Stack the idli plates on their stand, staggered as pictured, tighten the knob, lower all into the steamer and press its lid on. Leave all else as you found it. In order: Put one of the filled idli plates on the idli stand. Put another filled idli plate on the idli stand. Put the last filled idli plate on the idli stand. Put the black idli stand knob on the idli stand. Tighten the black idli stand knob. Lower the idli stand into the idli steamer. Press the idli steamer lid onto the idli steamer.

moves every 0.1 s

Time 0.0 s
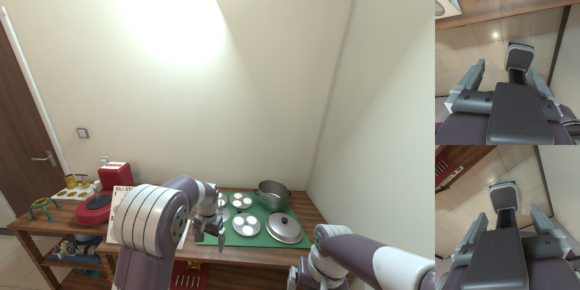C522 R562636306500600499591500459094e556544247 L492641352500600499592500460094e475548296 E524521

R500499499 L500499499
R500498499 L500497499
R500493499e500494500 L500493499e500494500
R500486499e500486500 L500486499e500486500
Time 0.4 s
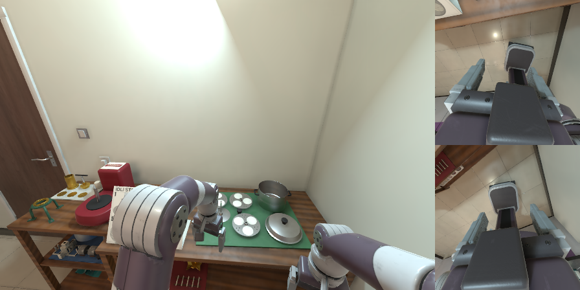C522 R562635306500600499591500459094e556545247 L492641352500600499592500460094e475549296 E524521

R500480499e500480500 L500480499e500480501
R500476499e500478499 L500476499e500478499
R500473499e500478498 L500473499e499478498
R500475499e500479498 L500475499e500478498
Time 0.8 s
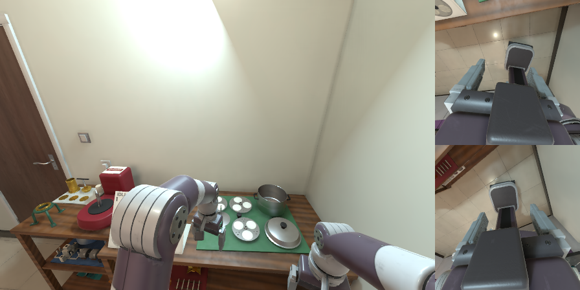C522 R562634306500600499591500459094e556545247 L492639352500600499592500460094e475549295 E524521

R500478499e500479499 L500478499e500479500
R500479499e500479500 L500479499e500479500
R500479499e500479500 L500478499e500479500
R500478499e500479500 L500478499e500479500
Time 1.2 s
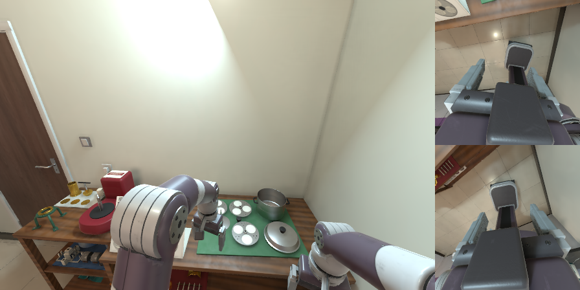C522 R562634306500600499591500459094e556544246 L492639352500600499592500460094e475547295 E524521

R500478499e500479500 L500478499e500479500
R499479499e500479500 L500479499e500479500
R499480499e500479500 L500480499e500479500
R500479499e500479500 L500479499e500479500
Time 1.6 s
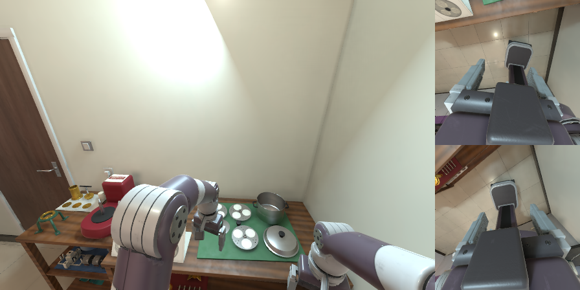C522 R562634306500600499591500459094e556545246 L492639352500600499592500460094e475549295 E524521

R500478499e500479500 L500478499e500479499
R500479499e500479500 L500479499e500479500
R500481498e500479501 L500481498e500480501
R500485499e500479503 L499484498e501480502
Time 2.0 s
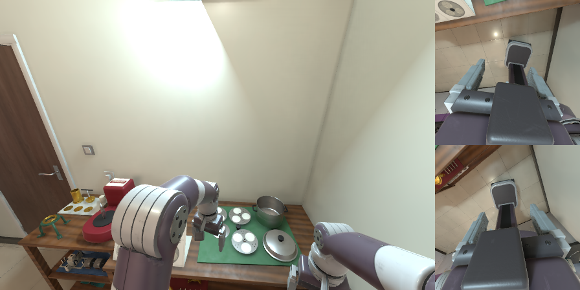C522 R562635306500600499591500459094e556545247 L492640352500600499592500460094e475549295 E524521

R500490499e500486503 L500489499e500486502
hold
hold
hold
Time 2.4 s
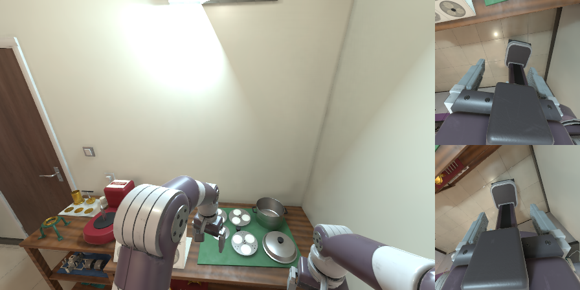C522 R562636306500600499591500459094e556544247 L492641352500600499592500460094e475548296 E524521

hold
hold
B501500499
B503502494
B507504485
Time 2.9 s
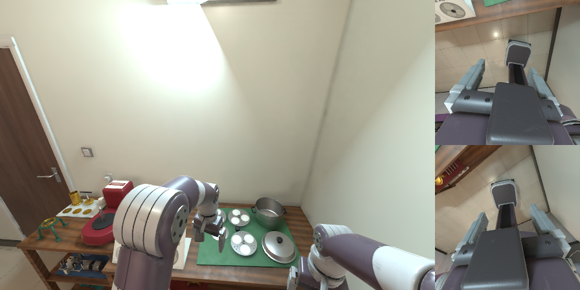C522 R562636307500600499591500459094e556544248 L492641352500600499592500460094e475548296 E524521

B511507476
B515509467
B519511459
R500500501 B523513451
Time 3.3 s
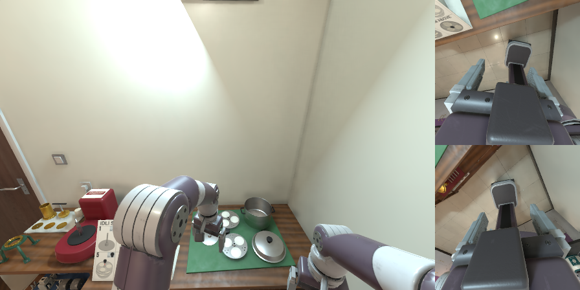C522 R562636306500600499591500459094e556544247 L492641352500600499592500460094e475548294 E524521

B526515444
B529516437
L500500500 B532517432
B535519427
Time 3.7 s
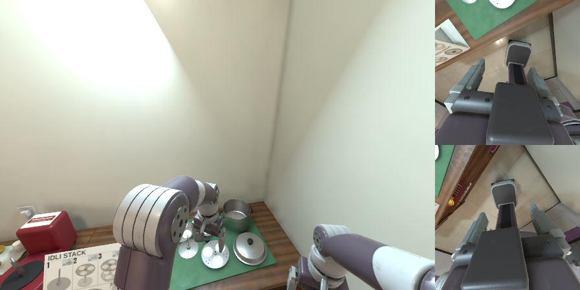C522 R562636306500600499591500459094e556544248 L492641352500600499592500460094e476548296 E524521

B537520422
B538520419
B539520417
B540521416
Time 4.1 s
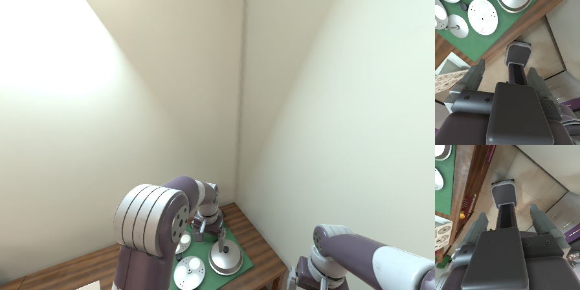C522 R562636306500600499591500459094e557544246 L492641352500600499592500460094e474548293 E524521

B540521416
B539521417
B538520419
B537520422
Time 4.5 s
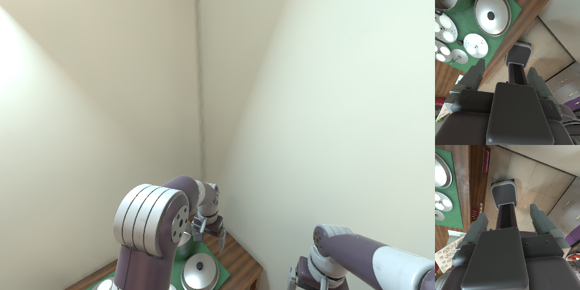C522 R562636306500600499591500459094e556544247 L492641352500600499592500460094e476548296 E524521

B535519425
B533518430
B530516436
B527515442
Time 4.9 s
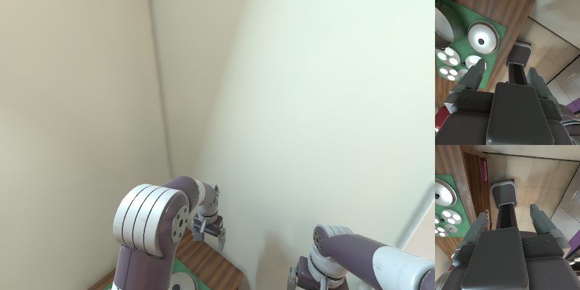C522 R562636306500600499591500459094e556544246 L492641352500600499592500460094e474548293 E524521

B524513449
B521512456
B516510465
B512507473
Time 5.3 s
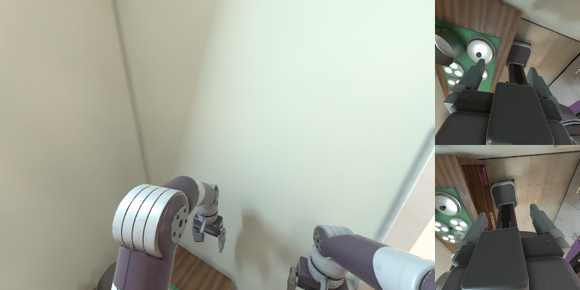C522 R562636306500600499591500459094e556544246 L492641352500600499592500460094e475548294 E524521

B508504482
B504502491
hold
hold
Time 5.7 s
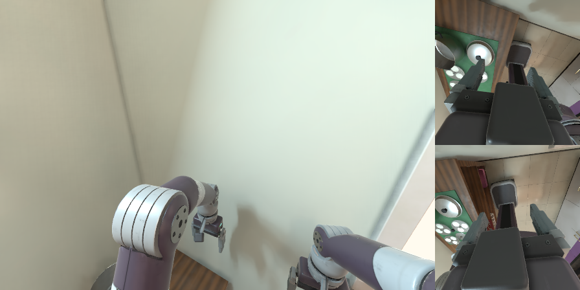C522 R562636306500600499591500459094e556544247 L492641352500600499592500460094e475548296 E524521

hold
hold
hold
E511507
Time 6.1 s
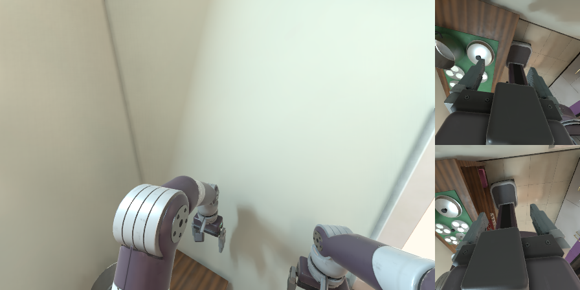C522 R562636306500600499591500459094e556544247 L492641352500600499592500460094e475548296 E524521

E534522
E568543
E601564
E627581
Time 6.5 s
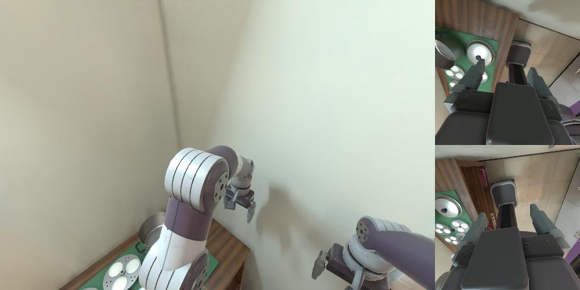C532 R582631286500600499575500434094e560540231 L529637350500600499576500435094e496543301 E541532

E641591
E643591
E630583
E606567
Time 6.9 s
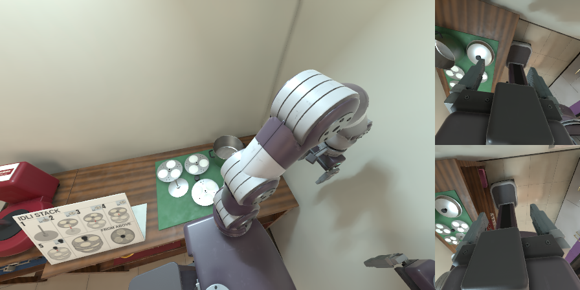C554 R601624234499600500526500404094e551532201 L592629317499600500527500404094e538536295 E574554

E570545
hold
hold
hold
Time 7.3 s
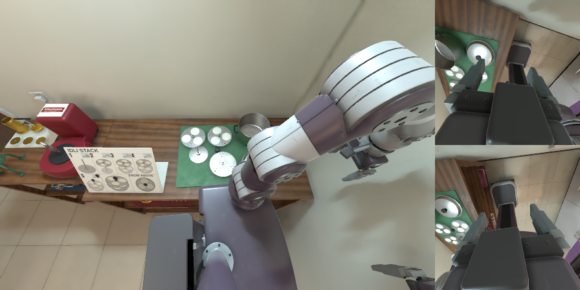C561 R599622218499600500509500400094e545530194 L606627301499600500509500400094e548534289 E585560

hold
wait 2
L498500500
L493502502500498500500
L486504505500494500495
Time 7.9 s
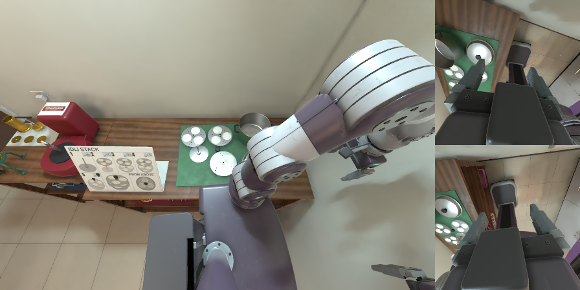C561 R599622218499600500508500400094e545530194 L604628302499600500511500401092e548534289 E585560

L475509511500489500500
L465514516500486500496
L458517518500483500500
L455519519501481500496
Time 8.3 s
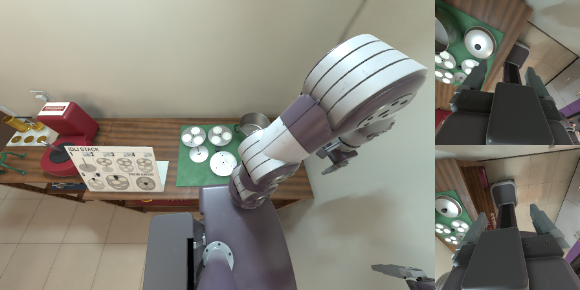C561 R599622218499600500508500400094e545530194 L590634309500600499533499406080e541533289 E585560

L454519520501481500500
L455519520501481501495e488498504
L455519520501481501500e491499506
L454519520501481501496e493500507
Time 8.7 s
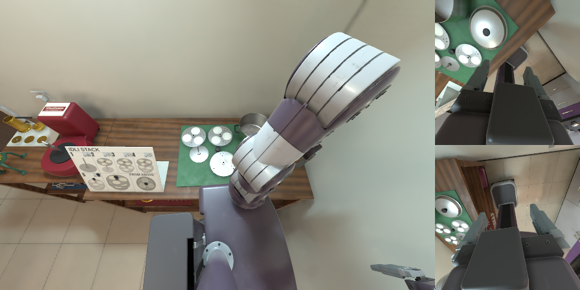C561 R599622218499600500508500400094e546530194 L573642316500600499555499416076e536533291 E585560

L454519520501481501500
L454519520501481501496
L454519521501481501500
L454519520501481501495
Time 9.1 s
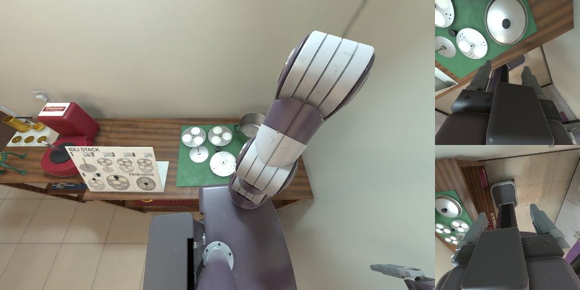C561 R599622218499600500508500400094e546530194 L552652326501600499578498438062e534534296 E585560

L454519520501481502500
L454519520501481502496
L454519520501481502500
L454519521501481502496
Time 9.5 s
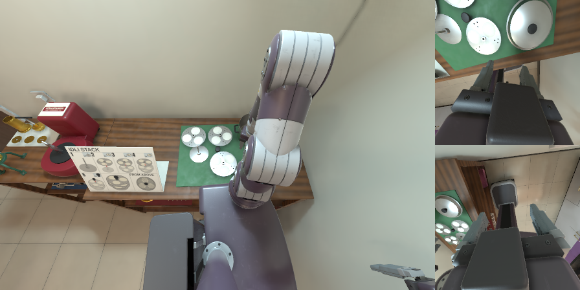C561 R599622218499600500508500400094e546530194 L533660335501600499592499462054e530538308 E585560

L454519521501481502500
L454519520501481501496
L454519519501481501500
L453519519501481502495
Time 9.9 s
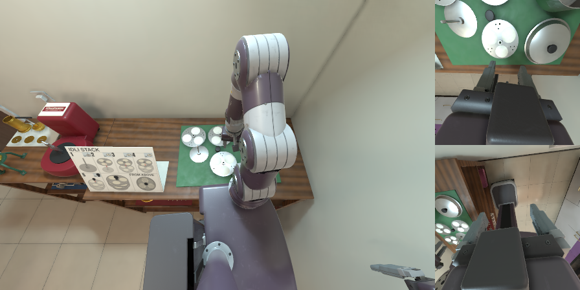C561 R600622218499600500508500400094e546530194 L517668342502600499599498485051e520545320 E585560

L454519520501481502500
L454519520501481502496
L454519520501481502500
L454519520501481501496
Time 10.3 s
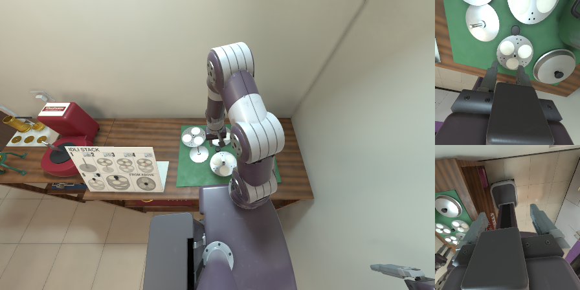C561 R600622218499600500508500400094e546530194 L496677352501600500599499517037e507553329 E585560

L455519520500481501500
L455518519500481501496
L457517518501483502500
L462516516501484502500
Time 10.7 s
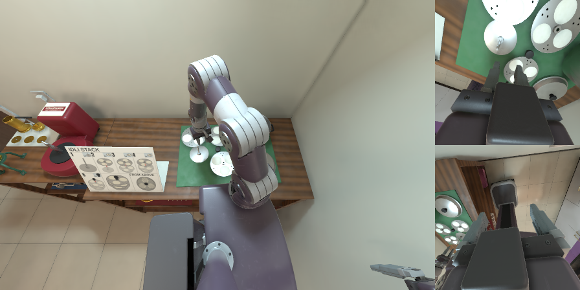C561 R600622218499600500508500400094e546530194 L480684359501600499592499539034e494564334 E585560

L472512512501488501500
L483507508501493501500
L492502504
L497500501
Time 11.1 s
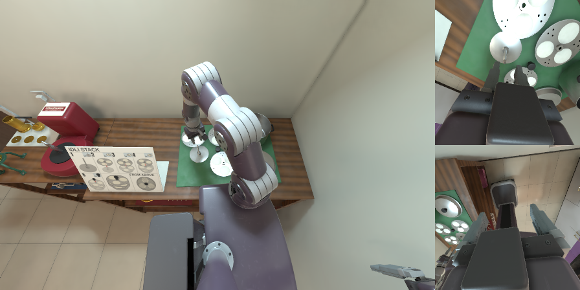C561 R600622217499600500508500400094e546530194 L472688363500600500587500550034e490569336 E585560

hold
L500499500500500500500
hold
L501499499
hold
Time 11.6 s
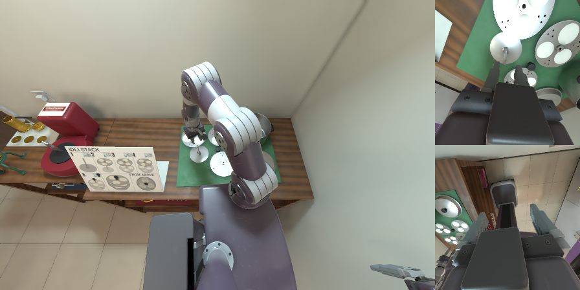C561 R600622218499600500508500400094e546530194 L471688364500600500587500550034e489569336 E585560

L501499499
hold
hold
L501499499
L501498499
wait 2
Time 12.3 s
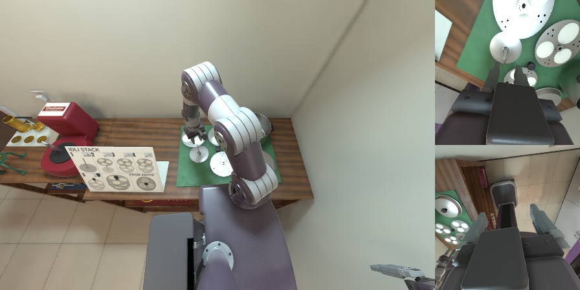C561 R600622218499600500508500400094e546530194 L471688364500600500587500550034e489569336 E585560

hold
L501494499
L501491500
L498498507
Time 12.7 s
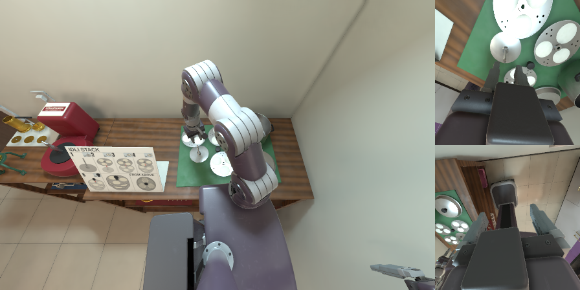C561 R600622218499600500508500400094e546530194 L471686364500600500587500550034e490568335 E585560

L494509515
L490520526
L487527534
L486531538
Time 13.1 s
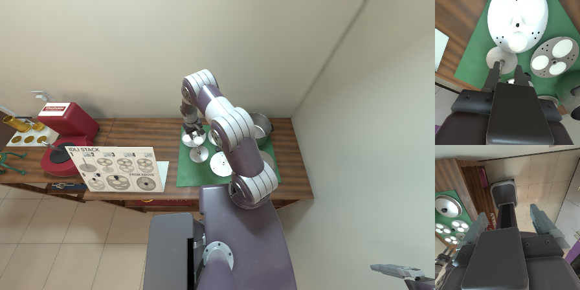C561 R600622218499600500508500400094e546530194 L467696376500600499586500550034e488579342 E585560

L486531538
L487531535
L488529530
L492523520
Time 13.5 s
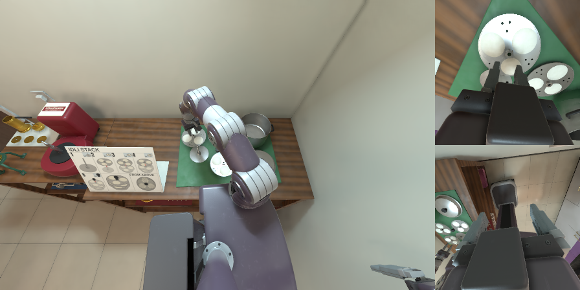C561 R600622217499600500508500400094e546530194 L462707389501600499586500550034e486599349 E585560

L497516510
L499508503
L500502500
hold
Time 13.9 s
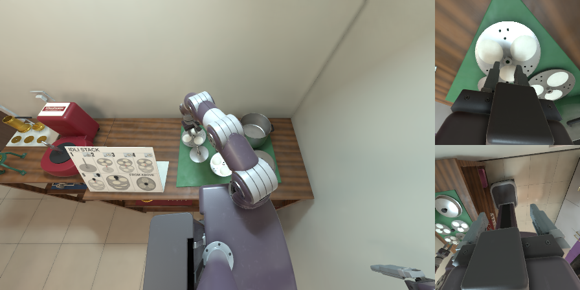C561 R600622217499600500508500400094e546530194 L461712392500600500587500550034e485605350 E585560

hold
L500499500
hold
L501500499
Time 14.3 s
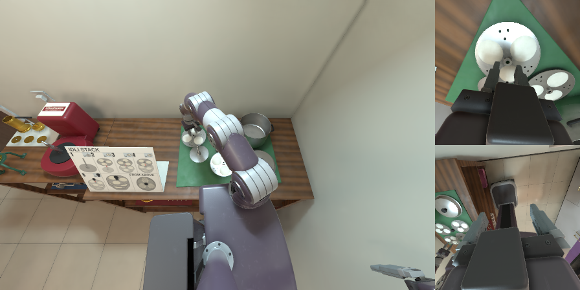C561 R600622217499600500508500400094e546530194 L461712392500600500587500550034e485605350 E585560

L501504499
L501509499
L501515500
L500517500
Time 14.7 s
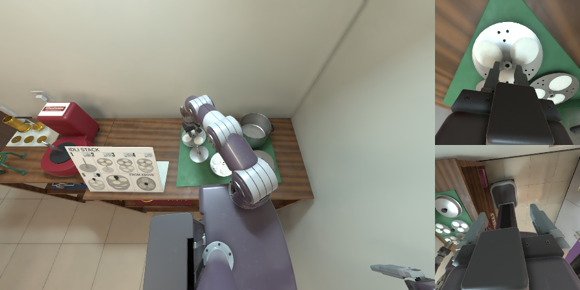C561 R600622217499600500508500400094e546530194 L461717392500600500587500550034e485609350 E585560

L501514500
L500508500
L501503499
hold
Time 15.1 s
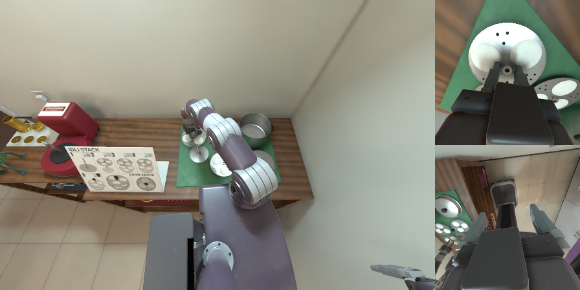C561 R600622217499600500508500400094e546530194 L461721392500600500587500550034e485614350 E585560

L501499499
L500499499500499500466
hold
hold
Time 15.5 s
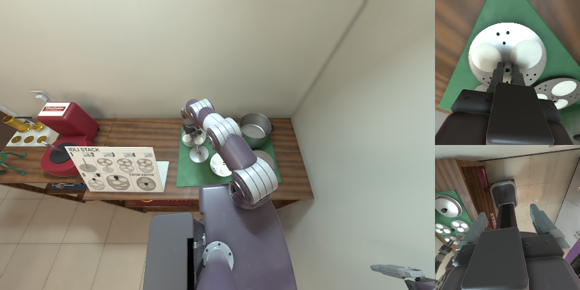C561 R600622217499600500508500400094e546530194 L461721392500600500586500551021e485614350 E585560

hold
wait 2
L501492499
L501483499
L501468499
